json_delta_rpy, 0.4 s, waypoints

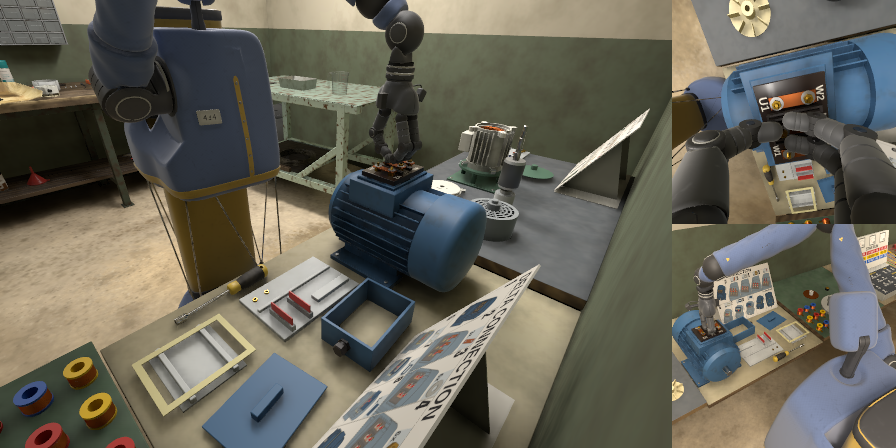R 657 183 266, 0 0 -100, 99 -15 0, 1, tips 0 -13 159, 15 8 159, -15 12 160. Camera 1155 -418 534, -65 57 -51, 65 76 2

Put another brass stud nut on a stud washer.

{"arm": {"position": {"x": 2.6, "y": -0.7, "z": -0.4}, "rotation": {"roll": 0.0, "pitch": 0.1, "yaw": -17.5}, "thumb": {"thumb_x": 0.0, "thumb_y": 4.5, "thumb_z": -2.5}, "index": {"index_x": 0.0, "index_y": -1.5, "index_z": -0.5}, "middle": {"middle_x": 0.0, "middle_y": -6.0, "middle_z": -3.0}}}
